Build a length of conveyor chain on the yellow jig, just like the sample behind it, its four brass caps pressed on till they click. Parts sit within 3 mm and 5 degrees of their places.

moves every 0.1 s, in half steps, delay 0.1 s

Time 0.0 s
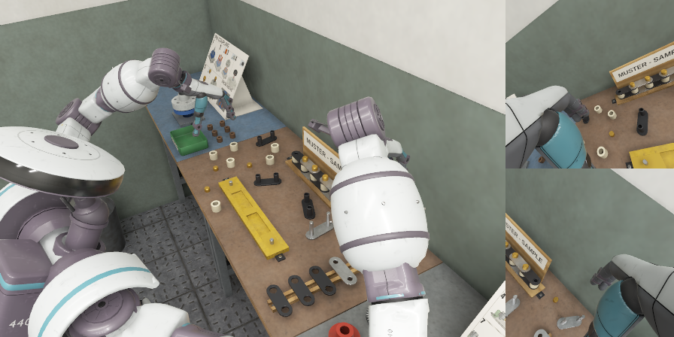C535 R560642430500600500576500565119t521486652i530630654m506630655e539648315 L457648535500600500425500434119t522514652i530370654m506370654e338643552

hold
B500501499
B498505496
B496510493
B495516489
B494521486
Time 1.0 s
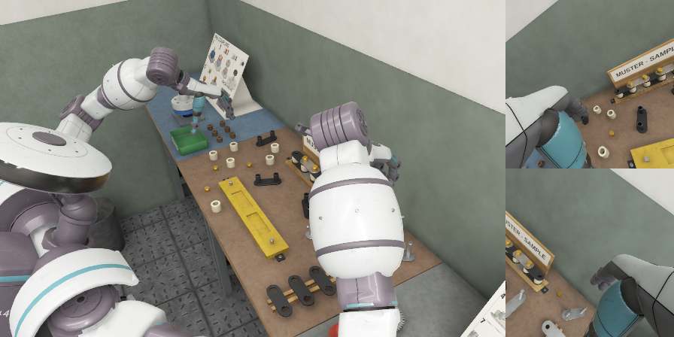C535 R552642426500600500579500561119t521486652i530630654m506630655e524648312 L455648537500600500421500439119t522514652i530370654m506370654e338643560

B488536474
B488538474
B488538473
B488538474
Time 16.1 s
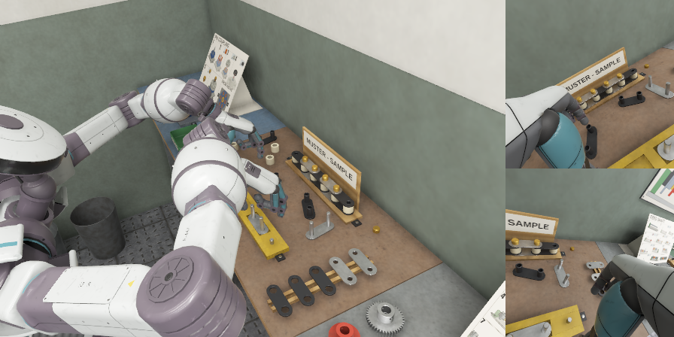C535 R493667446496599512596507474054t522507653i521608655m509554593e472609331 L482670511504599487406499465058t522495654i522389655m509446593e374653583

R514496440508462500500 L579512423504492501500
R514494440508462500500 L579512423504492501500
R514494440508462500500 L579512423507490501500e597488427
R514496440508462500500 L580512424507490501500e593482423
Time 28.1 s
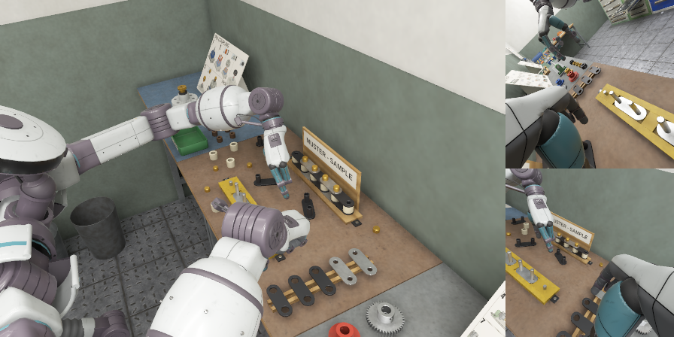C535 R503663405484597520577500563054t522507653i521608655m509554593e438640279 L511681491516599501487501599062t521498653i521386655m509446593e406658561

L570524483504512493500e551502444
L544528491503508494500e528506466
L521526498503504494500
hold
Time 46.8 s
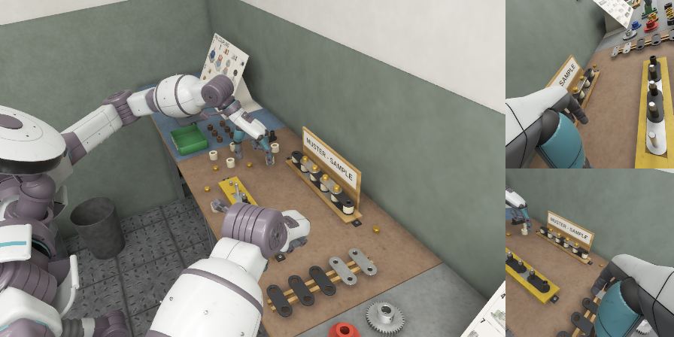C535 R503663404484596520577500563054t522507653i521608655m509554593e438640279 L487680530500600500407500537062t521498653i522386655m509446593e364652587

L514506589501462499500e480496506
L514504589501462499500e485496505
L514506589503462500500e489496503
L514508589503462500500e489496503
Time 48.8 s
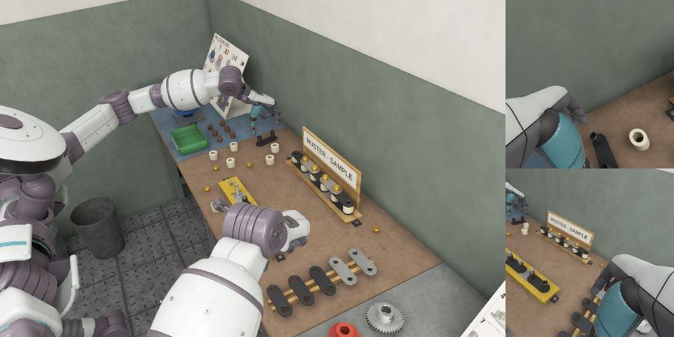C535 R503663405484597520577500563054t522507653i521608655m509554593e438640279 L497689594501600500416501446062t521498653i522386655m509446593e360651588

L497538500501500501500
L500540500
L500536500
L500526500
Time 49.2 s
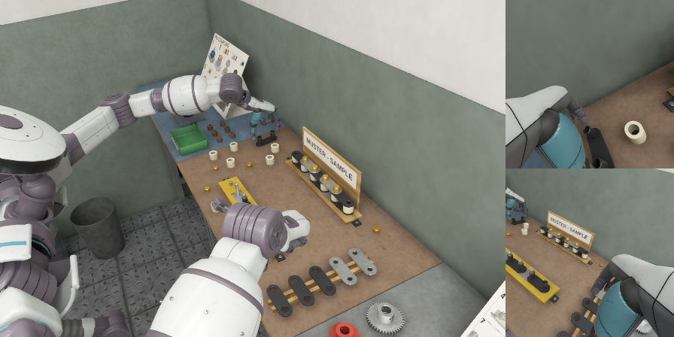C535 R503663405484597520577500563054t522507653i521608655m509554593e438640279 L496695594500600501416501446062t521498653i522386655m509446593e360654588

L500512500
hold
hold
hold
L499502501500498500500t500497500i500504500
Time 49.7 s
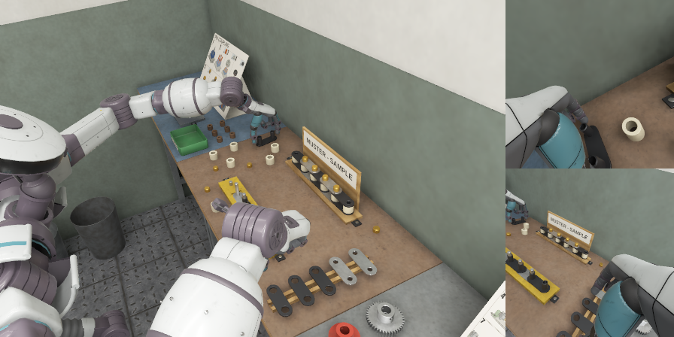C535 R503663405484597520577500563054t522507653i521608655m509554593e438640279 L496699594500600501416501446062t521498653i522386655m509446593e360656588

Lt500494500i500507500
Lt500491500i500510500
Lt500489500i500510500
Lt500501500i500501500
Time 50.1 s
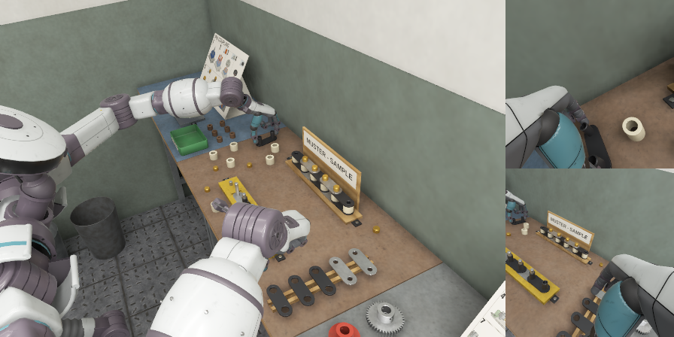C535 R503663405484597520577500563054t522507653i521608655m509554593e438640279 L496699594500600501416501445052t522492653i521394655m509446593e359656588

Lt500498500i500504500m500500499
Lt500493500i501508500m500501496
L499496499t500490500i501510500
L497482492500506500500m500500496
L495468482500514500500t501489500i501511500m500500496e492484503
L489460468500524500500m500500496e487482505
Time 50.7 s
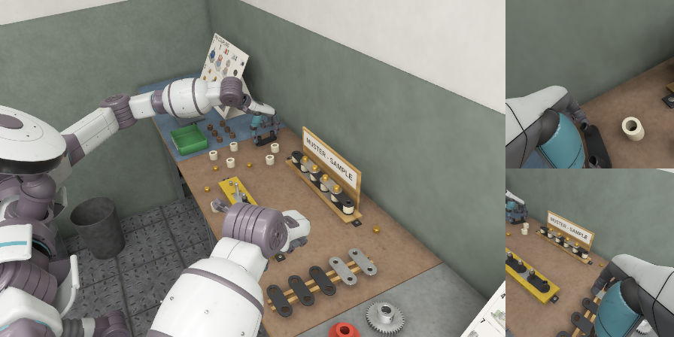C535 R503663405484597520577500563054t522507653i521608655m509554593e438640279 L496698594500600501415500447051t521492653i522395655m509446589e359656588

L483460454500532500500t500489500m500500496e480486506
L479466446499536499500m500500496e480492506
L479472443497538500500e482494505
L479476443499538501500m500500496e479496505
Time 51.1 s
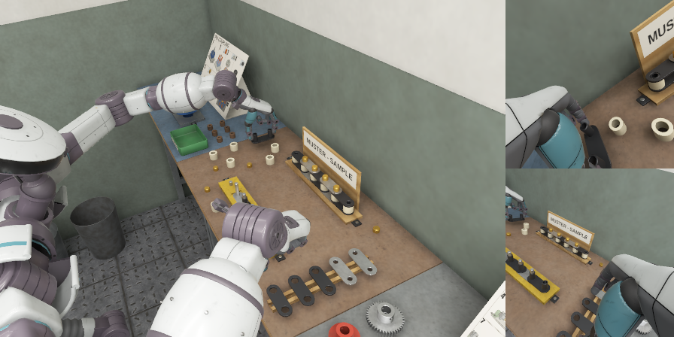C535 R503663405484596520577500563054t522507653i521608655m509554593e438640279 L493690585500600501406501466051t521492653i522395655m509446583e355653589

L479480440500538500500e489498503
L480482439497538500500e486498503
L479482440497538500500t501489500m500498499
L476484440499536501500
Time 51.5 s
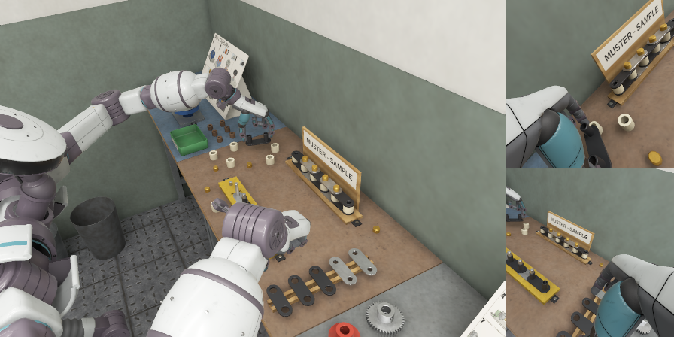C535 R503663405484596520577500563054t522507653i521608655m509554593e438640279 L489686572501600501400501493051t521492653i522395655m509446580e352652590

L478484439499536501500
L478484439497538500500
L478486439497538500500
L479486440499538501500
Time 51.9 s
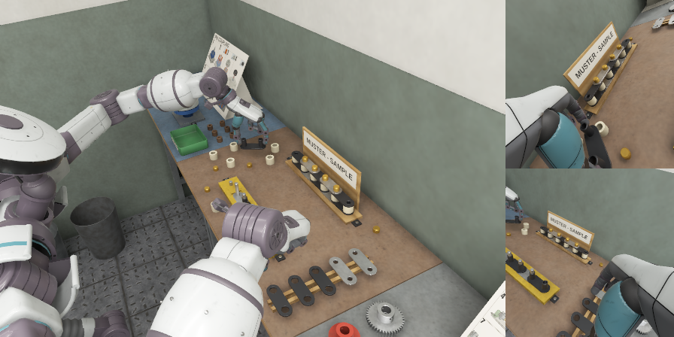C535 R503663405484596520577500563054t522507653i521608655m509554593e438640279 L484683561501600501401501517052t522492653i522395655m509444579e350652590

L480486439499538501500
L479484437499538501500e514498497
L478486439499536501500e514496497
L478486439499536501500e517498496
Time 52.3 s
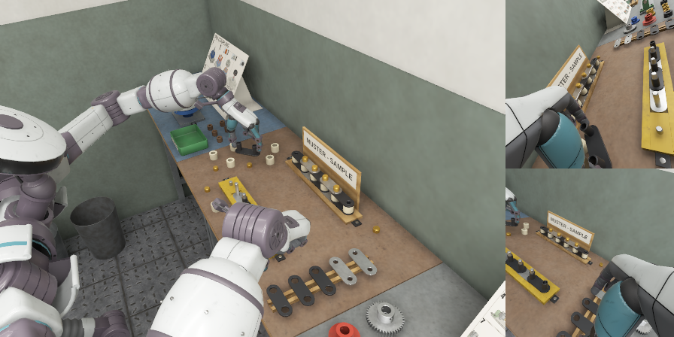C535 R503663405484597520577500563054t522507653i521608655m509554593e438640279 L479680547501600501411501546052t522492653i522395655m509444579e352653590

L478488439499538501500e521502495
L479488437499538501500e525502493
L480488439499538501500
L478490439499536501500
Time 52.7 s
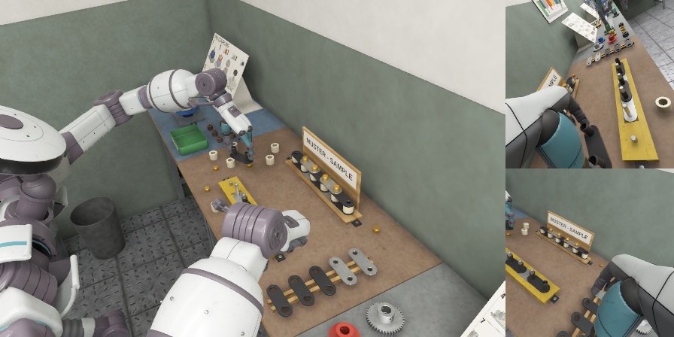C535 R503663405484597520577500563054t522507653i521608655m509554593e438640279 L475677534501600501427500569052t522492653i522395655m509444579e356653589

L478494439499536501500
L478502439499538501500
L482510443499536501500
L487518458499524501500e520508494
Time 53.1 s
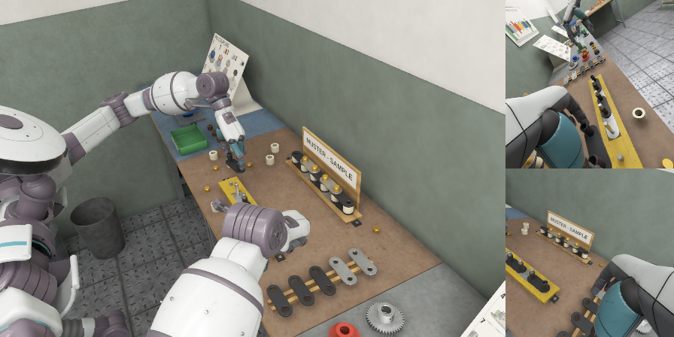C535 R503663405484597520577500563054t522507653i521608655m509554593e438640279 L470676520501600500449500586052t522492653i522395655m509444579e362655587

L491524478499514501500
L495516493
hold
hold
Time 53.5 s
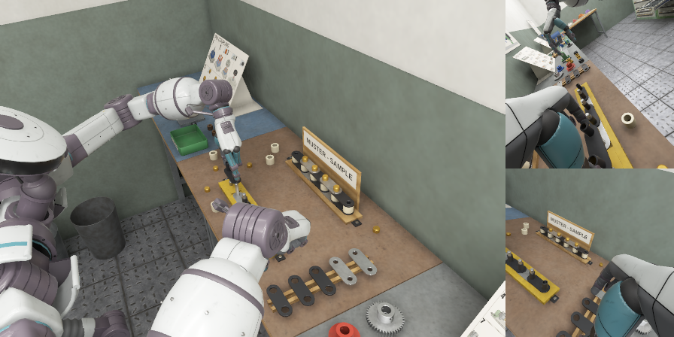C535 R503663405484597520577500563054t522507653i521608655m509554593e438640279 L468681515500600500460501592052t522492653i522395655m509444579e364657586

hold
hold
L500500497
L498502496501498499500
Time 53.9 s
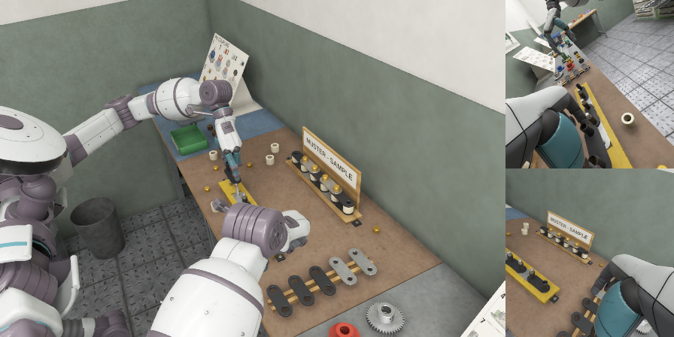C535 R503663405484597520577500563054t522507653i521608655m509554593e438640279 L468681515500600499460501592052t522492653i522395655m509444579e364657586

L498510496
L499516499
L500524500
L501530501
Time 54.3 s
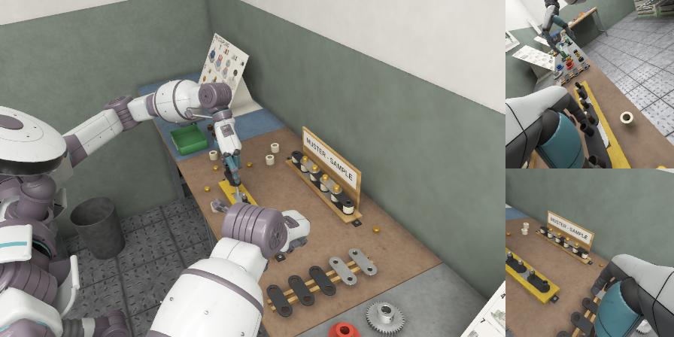C535 R503663404484597520577500563054t522507653i521608655m509554593e438640279 L468683514501600500459500591052t522492653i522395655m509444579e364657586

L500534500
L500532500
L500528500e494506500
L500524500
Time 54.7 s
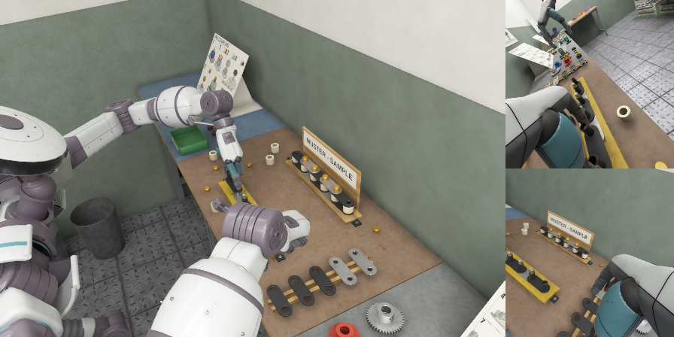C535 R503663405484597520577500563054t522507653i521608655m509554593e438640279 L468690514501600500459500591052t522492653i522395655m509444579e363661586

L500520500
L499522499
hold
L500504500
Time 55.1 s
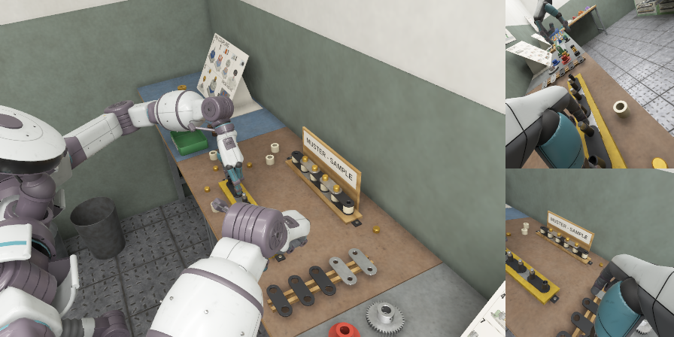C535 R503663405484597520577500563054t522507653i521608655m509554593e438640279 L468695514501600500459500591052t522492653i522396655m509444579e362662586

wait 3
L501500499t500494500i500505500
Lt500501500i500501500
Li500499500
Li500499500
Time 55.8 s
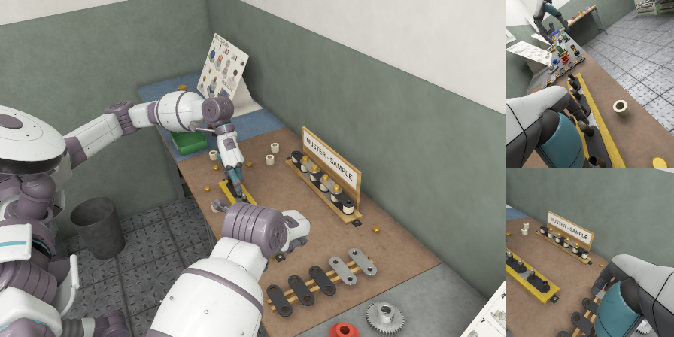C535 R503663405484597520577500563054t522507653i521608655m509554593e438640279 L468695514501600500459500591054t522494653i522395655m509444579e362663586

Lt500500501i500499500
Lt500501500i500498500
Lt500503500i500496500
hold
L500488500i500497500m500501502
L500468500t500499500i500498500m500501507
L497450497500492500500m500502509
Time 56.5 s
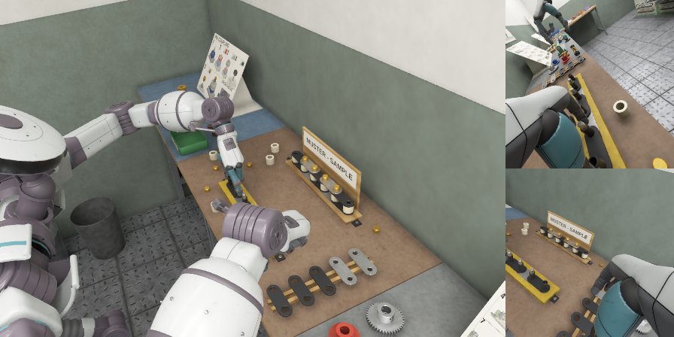C535 R503663405484597520577500563054t522507653i521608655m509554593e438640279 L468694514501600500459500591059t522497654i522390655m509444580e362662586

L494440495500476500500m500501509e492464506
L491438489500466500500m500500506
L484442482500462500500m500499504
L476462470499462501500
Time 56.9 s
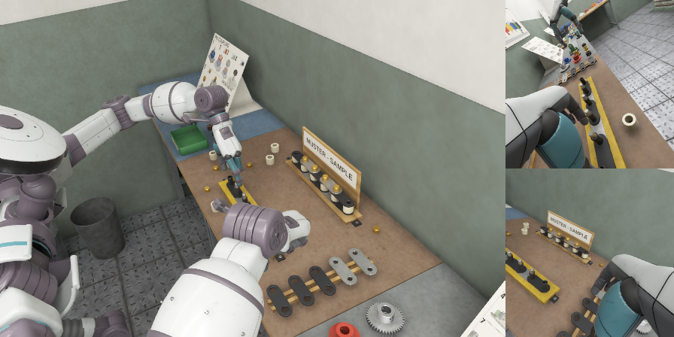C535 R503663405484596520577500563054t522507653i521608655m509554593e438640279 L467683513501600500446500584058t522496653i521389655m509446590e360656588

L469492460499460501500
L467518456499460499500m500500501
L469534457499462499500
L469542460500462500500e482498505
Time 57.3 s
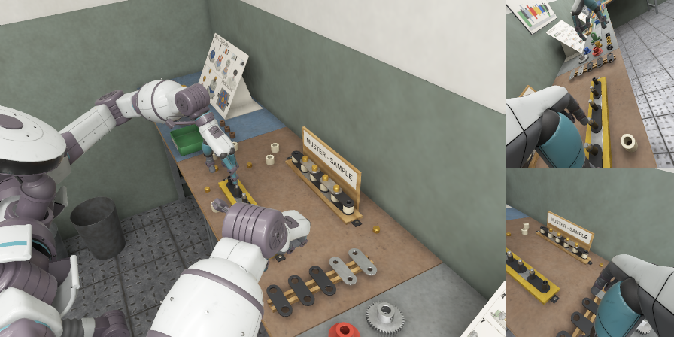C535 R503663405484596520577500563054t522507653i521608655m509554593e438640279 L461679505500600500424500565058t522496653i522389655m509445592e355653589

L470544462500460500500
L476544467500464500500
L482544475499472499500
L491530486499482499500
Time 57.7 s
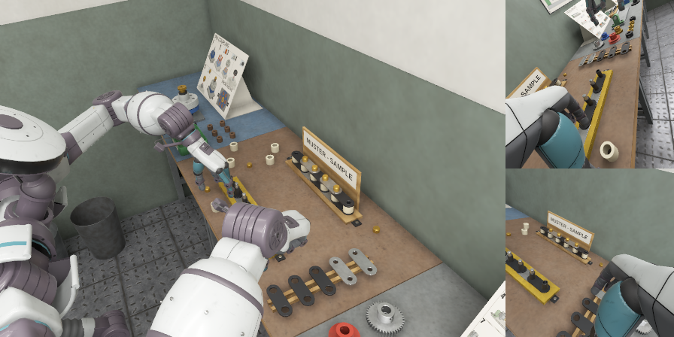C535 R503663404484596520577500563054t522507653i521608655m509554593e438640279 L455689497500600500409500541058t522496653i522389655m509446593e353653590

L496514496
hold
hold
hold
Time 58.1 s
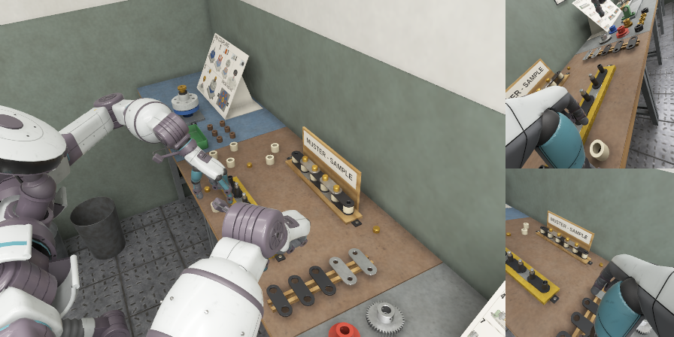C535 R503663405484597520577500563054t522507653i521608655m509554593e438640279 L454693495501600500406501534058t522496653i522389655m509446593e353655590

hold
L500502500t500498500i500503500
L499504499501500501500t500494500i500507500
L499508499t500491500i500510500
L499510499t500489500i500510500
L499510501t500490500i500510500
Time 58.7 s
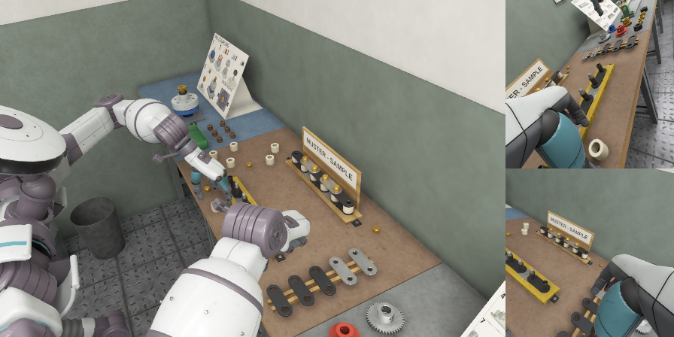C535 R503663405484597520577500563054t522507653i521608655m509554593e438640279 L454693495500600500406500534050t522491653i522396655m509446593e353656590

L499510501t499490500i500511500
L500512500t500491500i500505500
L499514499t500491500i501505500
L500514500t500499499i500505499
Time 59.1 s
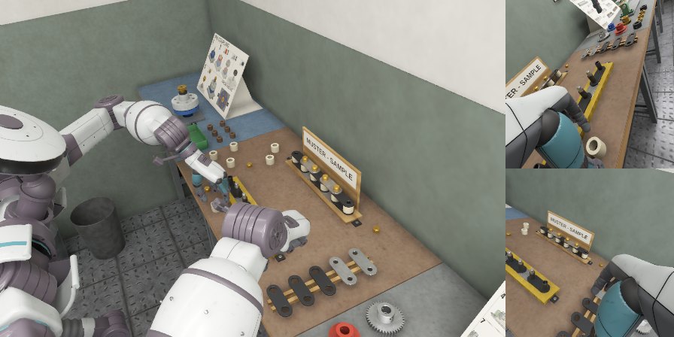C535 R503663405484597520577500563054t522507653i521608655m509554593e438640279 L453696495500600500406500534031t521478654i522408655m509446593e353657590

L500512500t501488498i502517497m500500497
L500512500t500499500i500501500m499500500
L500510500t500495500i500503500m499500500
L500508500t500503501i499493502m500500502
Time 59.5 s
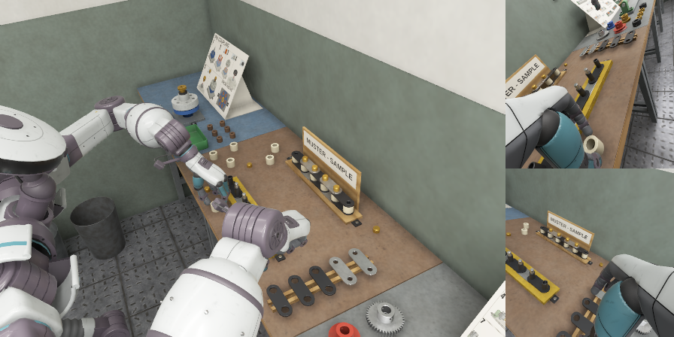C535 R503663405484597520577500563054t522507653i521608655m509554593e438640279 L453699495500600500406500534017t522469652i523419653m508446591e353658590

L500506500
L500504500t500502500
L500504500i500499500
Le500492500
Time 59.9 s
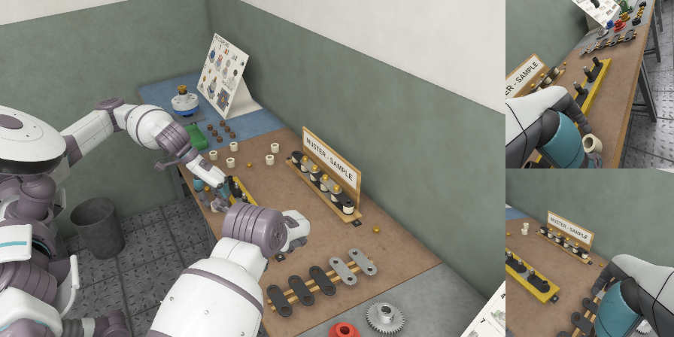C535 R503663405484597520577500563054t522507653i521608655m509554593e438640279 L453700495500600500406500534023t522472653i522412655m508446593e352659589

hold
hold
hold
Lt500499500i500503500
Lt500495500i501507500
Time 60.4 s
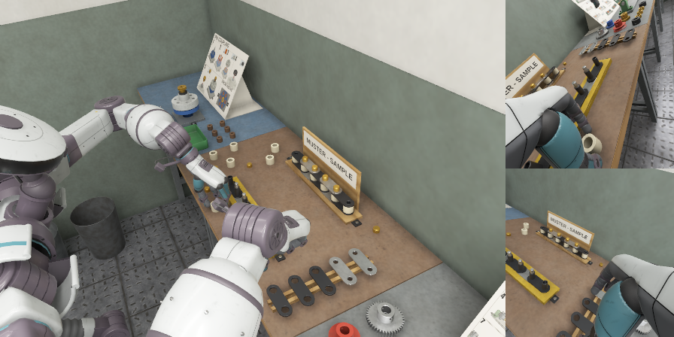C535 R503663405484597520577500563054t522507653i521608655m509554593e438640279 L453700495500600500406500534023t522472653i522412655m509446593e352658590

Lt500492500i501509500
Lt500490500i501511500
Li500503499
Lt500499499i500504498m500500499
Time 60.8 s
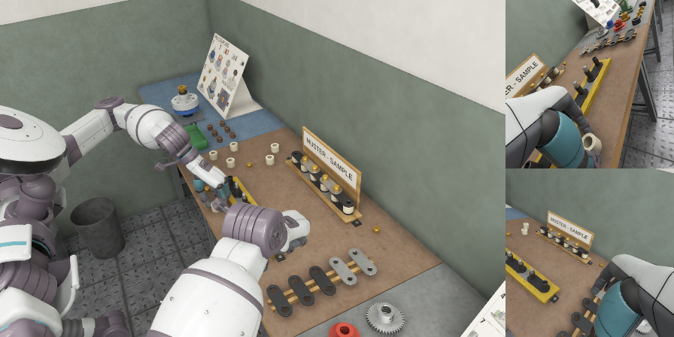C535 R503663405484597520577500563054t522507653i521608655m509554593e438640279 L453700495500600500406500534014t522466654i523419656m509446593e352658590

Lt500495498i501508497m500500496
Lt501492497i502512497
L501498499i501510498m500500496
L505482494501496501500t501490498m500500496
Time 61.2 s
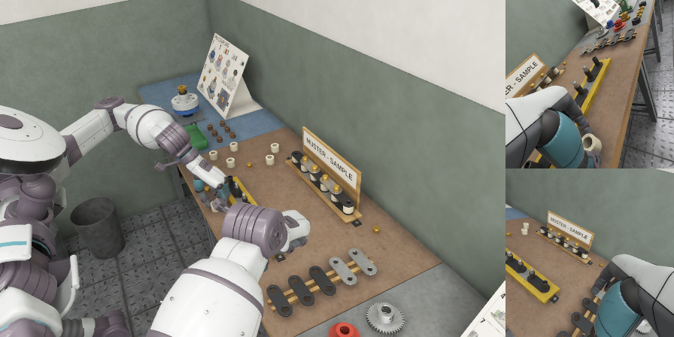C535 R503663405484597520577500563054t522507653i521608655m509554593e438640279 L453700495500600500406500534013t521467653i523421654m509445590e352658590

L514466488501490501500i501509498m500500496
L533454468500482500500m500500496
L549450450500474500500
L562452435500468500500m500500496e621472457
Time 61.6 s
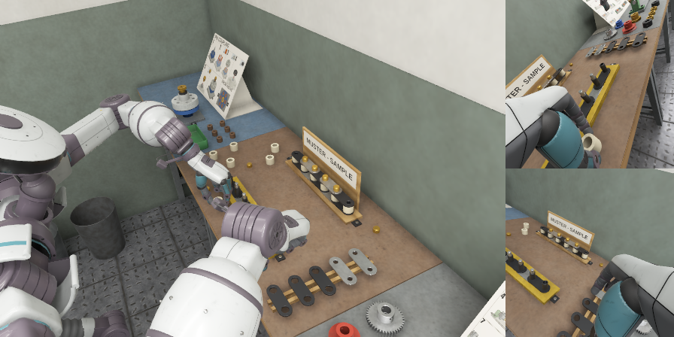C535 R503663405484597520577500563054t522507653i521608655m509554593e438640279 L458693491500600500403500525013t521467653i523421655m509445585e360656588

L569456431501464499500e628470447
L571462429501464499500m500500496e628470435
L571464426501466499500e622466427
L572468425501466499500m500499498e617466420
